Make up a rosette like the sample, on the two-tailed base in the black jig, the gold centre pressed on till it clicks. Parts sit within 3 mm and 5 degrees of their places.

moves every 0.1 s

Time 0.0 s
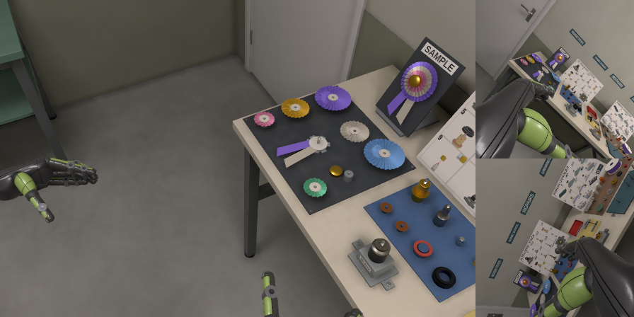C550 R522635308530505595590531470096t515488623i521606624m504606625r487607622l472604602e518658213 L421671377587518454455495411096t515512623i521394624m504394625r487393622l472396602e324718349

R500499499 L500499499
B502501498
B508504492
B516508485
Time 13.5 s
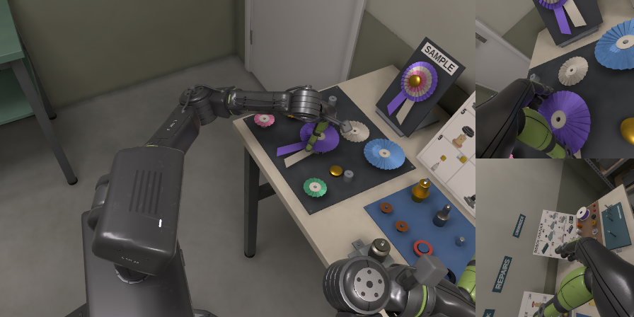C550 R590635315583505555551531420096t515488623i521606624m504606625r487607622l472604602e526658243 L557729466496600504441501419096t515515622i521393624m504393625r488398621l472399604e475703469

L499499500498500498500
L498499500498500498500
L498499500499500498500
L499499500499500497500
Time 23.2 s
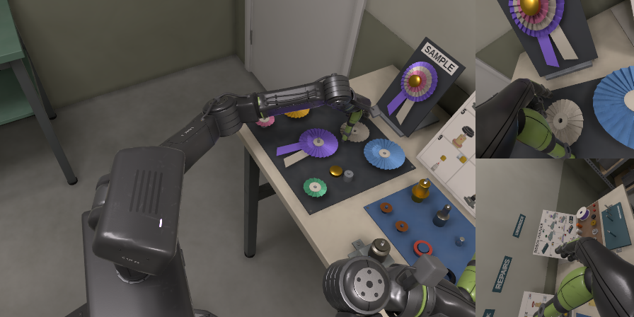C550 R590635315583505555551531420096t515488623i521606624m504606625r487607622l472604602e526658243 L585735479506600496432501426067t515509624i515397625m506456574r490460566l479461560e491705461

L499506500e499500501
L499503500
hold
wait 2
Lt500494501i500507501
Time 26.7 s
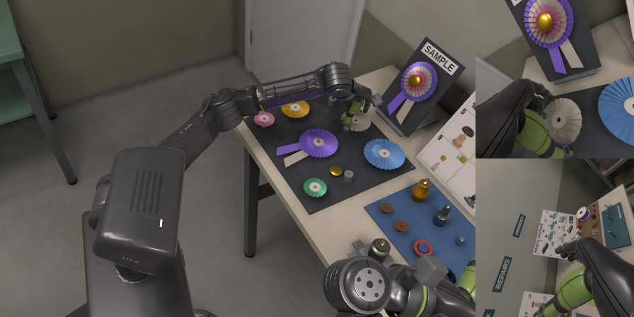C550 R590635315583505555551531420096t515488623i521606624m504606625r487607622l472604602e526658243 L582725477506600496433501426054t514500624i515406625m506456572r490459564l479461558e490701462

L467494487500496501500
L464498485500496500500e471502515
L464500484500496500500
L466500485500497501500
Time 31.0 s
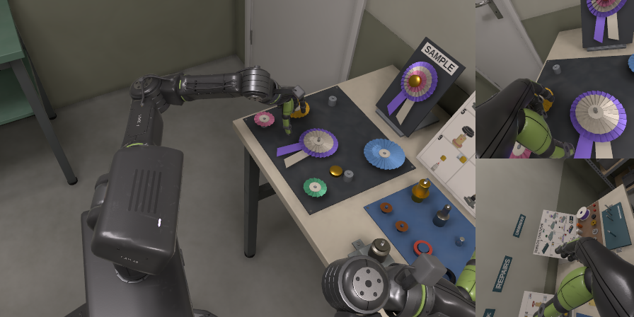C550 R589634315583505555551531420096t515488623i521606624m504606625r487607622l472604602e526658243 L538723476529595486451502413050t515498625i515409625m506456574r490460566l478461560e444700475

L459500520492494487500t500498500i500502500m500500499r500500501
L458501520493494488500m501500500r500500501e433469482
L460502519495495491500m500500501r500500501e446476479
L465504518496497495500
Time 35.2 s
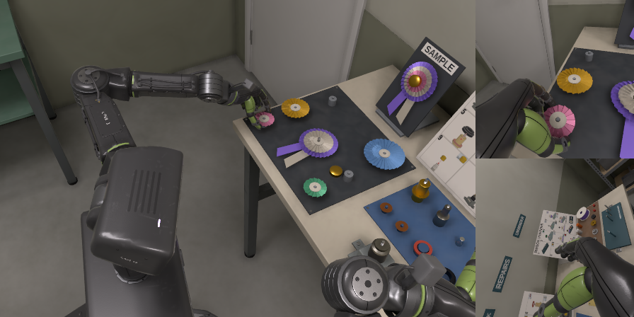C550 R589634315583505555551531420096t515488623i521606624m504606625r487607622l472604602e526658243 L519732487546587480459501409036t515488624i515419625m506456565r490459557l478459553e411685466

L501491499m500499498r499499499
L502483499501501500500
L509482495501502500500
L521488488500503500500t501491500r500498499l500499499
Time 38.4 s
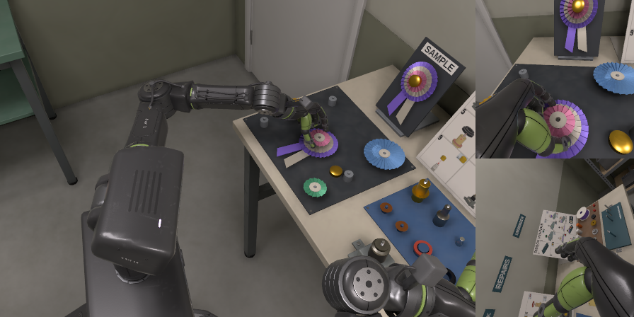C550 R589634315583505555551531420096t515488623i521606624m504606625r487607622l472604602e526658243 L556731466541587471441502420036t515488625i515419625m506455563r490457556l478458551e448703475

hold
Lt499492499
hold
hold
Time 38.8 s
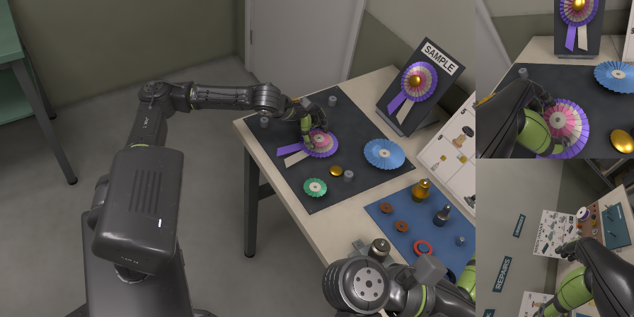C550 R590634315583505555551531420096t515488623i521606624m504606625r487607622l472604602e526658243 L556732467541587471441502420036t514489624i515419625m506455563r490457556l478458551e448704475

Lt500496500i500505500
L499499499t501500500i500499500
Lt501502500i500498500
Lt501504500i500496500
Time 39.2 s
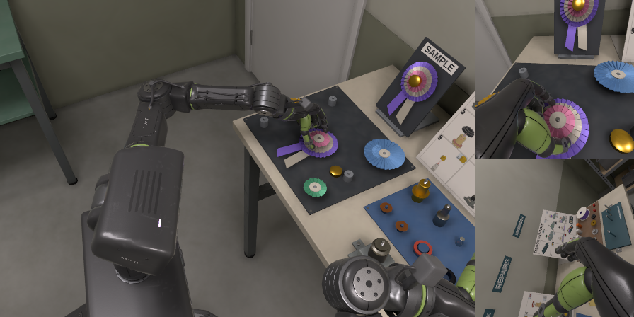C550 R589634315583505555551531420096t515488623i521606624m504606625r487607622l472604602e526658243 L556732466541587471441502420039t515490624i515417625m506455563r490457556l478458551e448703475

Lt500508500i500492500m500501503r500501502l500501501
Lm500501507r500503503l501503503
Lt500504500m500502507r500501505l500501504
Lm500500506r500501503l500500505
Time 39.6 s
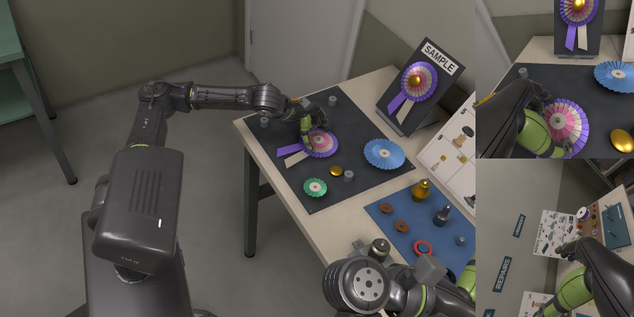C550 R589634315583505555551531420096t515488623i521606624m504606625r487607622l472604602e526658243 L556732466541587471441502420049t515497624i514409625m506457570r490459560l478460554e448703475

Li501500500m500500505r500499505l501501504
Lr500501505l501501504
Lr500501505l501501503
Lr500500502
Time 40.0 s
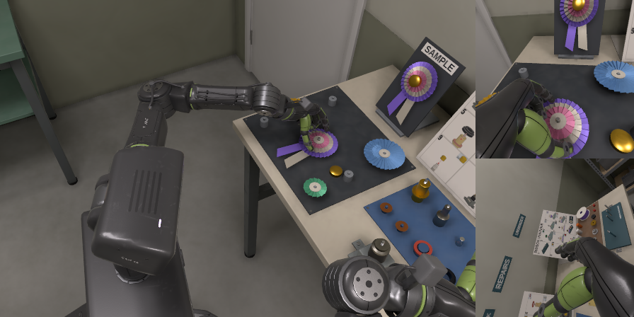C550 R589634315583505555551531420096t515488623i521606624m504606625r487607622l472604602e526658243 L556732466541587471441502420049t515497624i515410625m506457574r490460565l479461559e448703475

Lm500500501r500500501
L500493499t500488500i500512500
L500482499
L502477490502502502500t500489500i500511500
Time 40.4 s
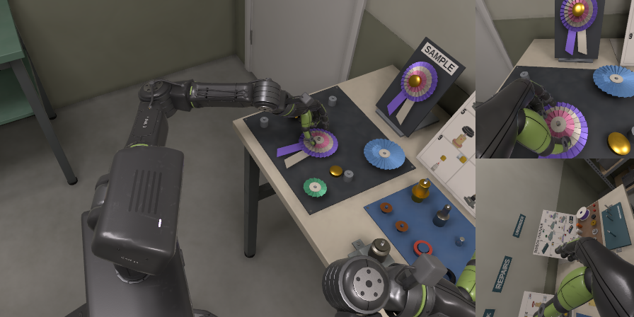C550 R590634315583505555551531420096t515488623i521606624m504606625r487607622l472604602e526658243 L556728466541586471441502419036t515489625i515419625m506457574r490460566l479461559e448703475

L507480473504505505500t500491499i500509499m500500499r500500499e524498499
L510487461505506507500t500499500i500502500m500499500r500500501
L511495458506506507500t501492499i501510499m500500499r500500499
L509501463505505505500t500502500i500497500m500500501r500500501
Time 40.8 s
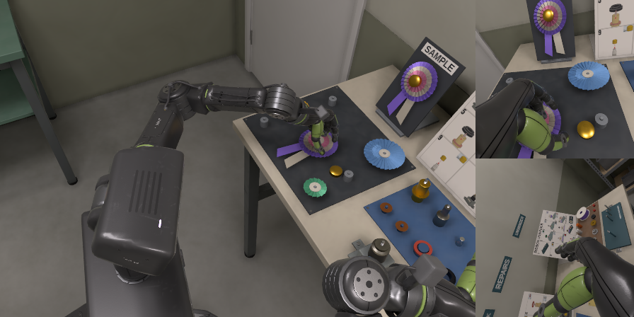C550 R590635315583505555551531420096t515488623i521606624m504606625r487607622l472604602e526658243 L560723450530592475433501425023t516480624i516428625m506456574r490460566l479461559e461703474

L506504474
L503504485
hold
hold
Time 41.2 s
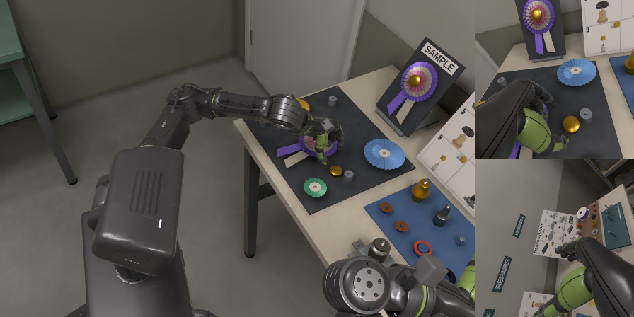C550 R590635315583505555551531420096t515488623i521606624m504606625r487607622l472604602e526658243 L562725445529593476433502426029t515484624i515423625m506457575r490460566l479461559e467705472

hold
hold
L502506497500500501500
L504514495
L505517495
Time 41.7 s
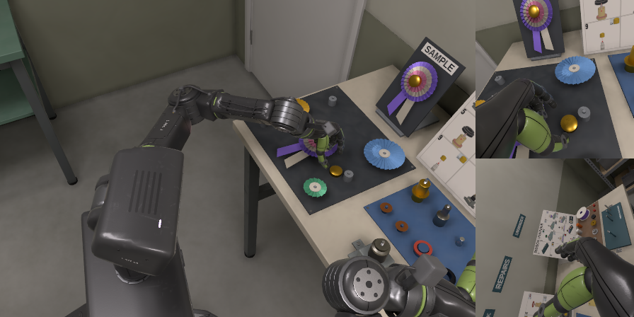C550 R590635315583505555551531420096t515488623i521606624m504606625r487607622l472604602e526658243 L563728444528593476433501426029t515484624i515423625m506457575r490460566l479461559e468706472

L505516495
L504514495
L503512496
L502508497
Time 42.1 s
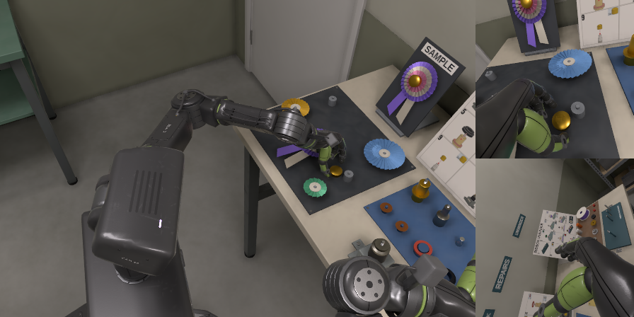C550 R590635315583505555551531420096t515488623i521606624m504606625r487607622l472604602e526658243 L565735442528593476433501426029t515484624i515423625m506457575r490460566l479461559e469709471

L501506497
hold
hold
Lt500494500i500505500
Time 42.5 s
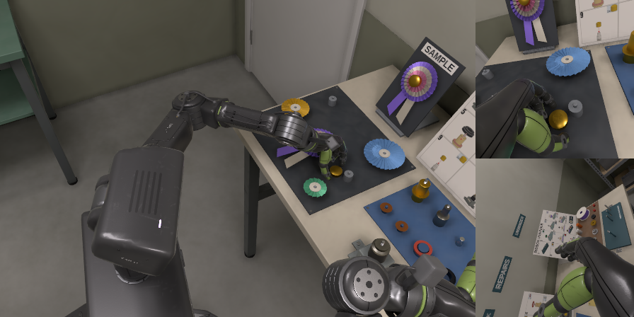C550 R590635315583505555551531420096t515488623i521606624m504606625r487607622l472604602e526658243 L565737441528593476433501426029t515484624i515423625m506457575r490460566l479461559e470710471

Lt500498500i500501500m500500499
Lt500494500i500505500m500500498r500500498l500500499
L500500500t500490499i500509499m500500497r500500497l500500497
Lt500489499i501510499m500500497r500500497l501500497
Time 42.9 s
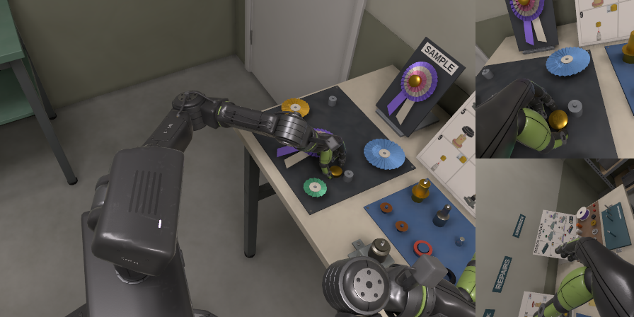C550 R590635314583505555551531420096t515488623i521606624m504606625r487607622l472604602e526658243 L565737441528593476433501426021t516478624i515428625m506457573r490460565l479461558e470710471

Lt500489498i501509498m500500497r500500497
Li501507499m500500497r500500497l501499498
Lt500491498i501508498m500500497r500500497l501500498
Lt500495499i500505499m500500497r500500497l500500498
Lt499499500i499502500m500500497r500500497l500500498
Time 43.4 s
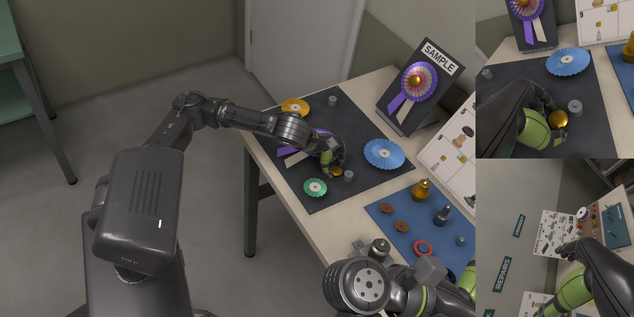C550 R590635314583505555551531420096t515488623i521606624m504606625r487607622l472604602e526658243 L565737441528593476433501426016t516475624i516431625m506457568r490460561l479460555e470710471

Li500502500r500499498
Lt499497500i500504500m500499499l500499499
L499498500t500496499i501506499m500499499r499498499
L499495499t500494499i501507499m500499498l500499499
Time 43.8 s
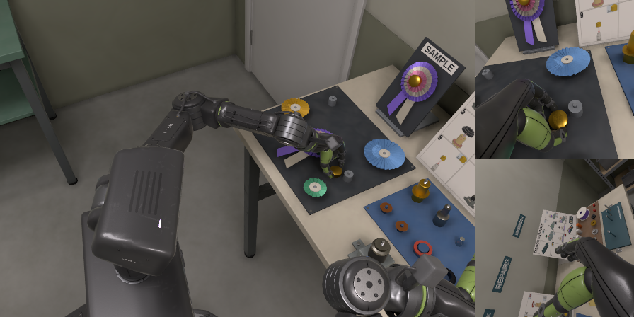C550 R590635315583505555551531420096t515488623i521606624m504606625r487607622l472604602e526658243 L565737441528593476433501426017t516475624i515430625m506456566r491459559l479460553e470710471

L500487499t500495499i501505499r499499499l500499499
L500478500t500498500i500502500
L498473502m500500501r500500501l500500501e502489501
L497473506t500495499i500504499m500500502e500487502
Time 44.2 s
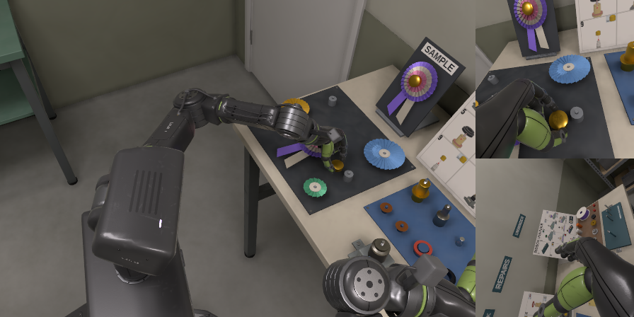C550 R590634315583505555551531420096t515488623i521606624m504606625r487607622l472604602e526658243 L565729442528593476433501426018t516476624i515430625m506455564r490458558l478459552e471707471

L493481519500498500500i500505499
L488491531500496500500
L485496538500495499500
L485499538500495500500i501505499
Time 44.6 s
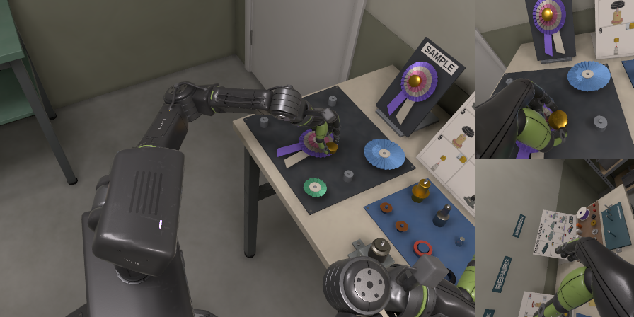C550 R590635315583505555551531420096t515488623i521606624m504606625r487607622l472604602e526658243 L561724454529593477436501423017t516475624i515430625m506455566r490458559l478459553e464704473

L488501533500496500500m500501501
L491503525500497500500
L493508516
L496510508
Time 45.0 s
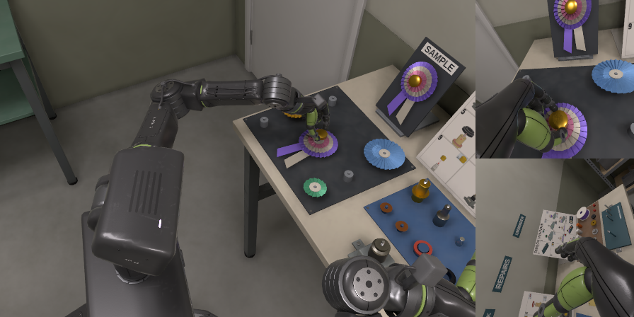C550 R590634315583505555551531420096t515488623i521606624m504606625r487607622l472604602e526658243 L557726466530593478440501420017t516475624i515431625m506456567r490458559l478459553e456703474

L498507503501499500500
hold
hold
hold
L500499499
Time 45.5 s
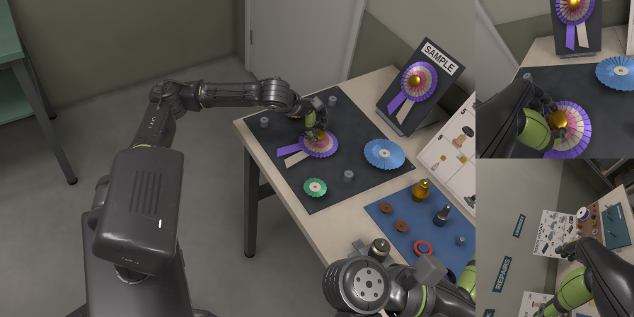C550 R590635315583505555551531420096t515488623i521606624m504606625r487607622l472604602e526658243 L556728467530593479441501419017t516475624i515431625m506456567r490458559l478459553e455703474

L501501499
L500503499
L500504499
L499503499
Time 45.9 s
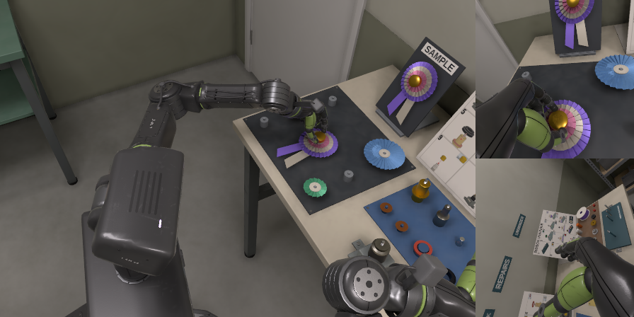C550 R590634315583505555551531420096t515488623i521606624m504606625r487607622l472604602e526658243 L557730466530593479441501419017t516475624i515431625m506456567r490458559l478459553e455704474

L499503499
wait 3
Lt500498500i500502500
Lt500501500i500501500
Lt500502500i500498500
Lt500504500i500496500
Lt500506500i500493500m500500502r500500502l500500501
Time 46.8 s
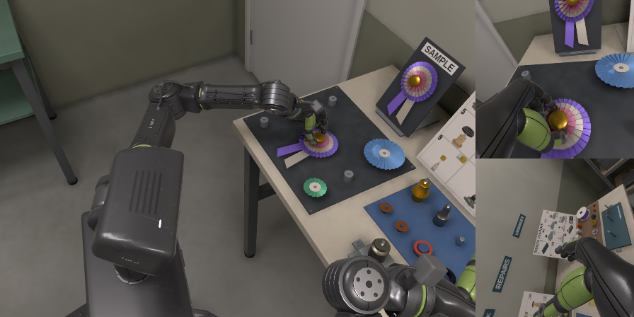C550 R590634315583505555551531420096t515488623i521606624m504606625r487607622l472604602e526658243 L556730466530593479441501419020t515478624i515428625m506456567r490458559l478459553e455704474

Lt500506500m500500504r500500503l501501504
Lm500500505r500499503
Lm500500505r500500502l500500502
Lr500500502l500500502
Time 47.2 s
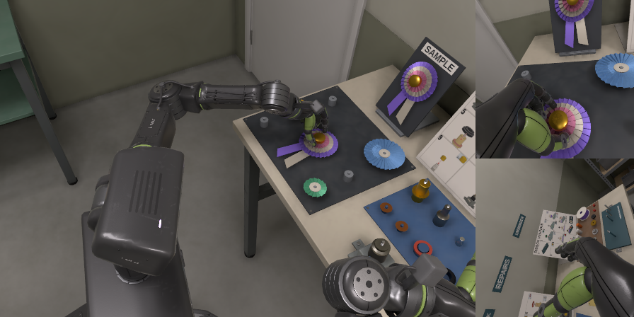C550 R590634315583505555551531420096t515488623i521606624m504606625r487607622l472604602e526658243 L556730466530593479441501419028t515483624i515423625m506457571r490458562l479460557e455704474

Lm500500502
L500495500r500500502
L500488499
L496486495r500501501l500501501
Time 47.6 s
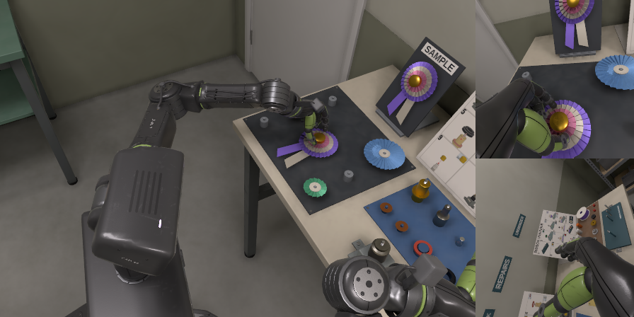C550 R590634315583505555551531420096t515488623i521606624m504606625r487607622l472604602e526658243 L557728466530593479441501419029t515484624i515423625m506457574r490458564l478460558e455704474

L491491489r500501501
L489496487
L490499487r500501501
L493501490l501500500
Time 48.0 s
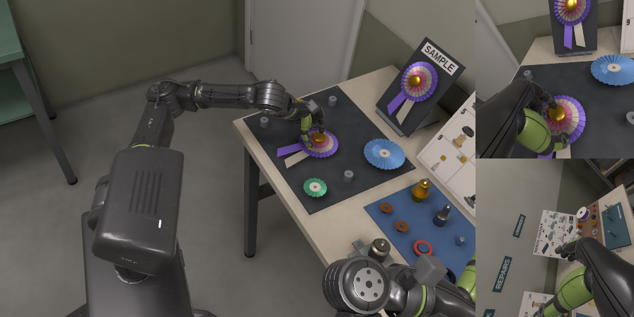C550 R589634315583505555551531420096t515488623i521606624m504606625r487607622l472604602e526658243 L553726461530593479441502419029t515484624i515423625m506457574r490459565l478461559e453703475

L497504495
L499506499
L499507500
L499510499
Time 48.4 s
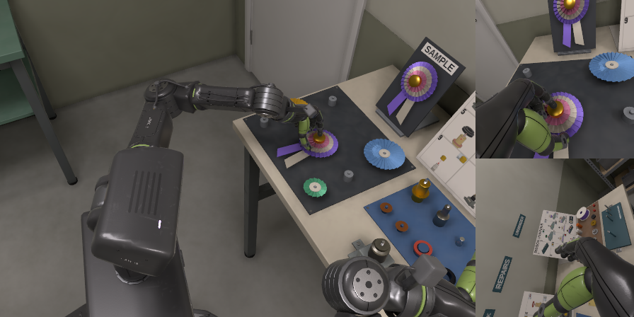C550 R589634314583505555551531420096t515488623i521606624m504606625r487607622l472604602e526658243 L552727460531593480441503419029t515484624i516423625m506457574r490460566l479461559e452703475

L500513499
L500514499
hold
Li499500501
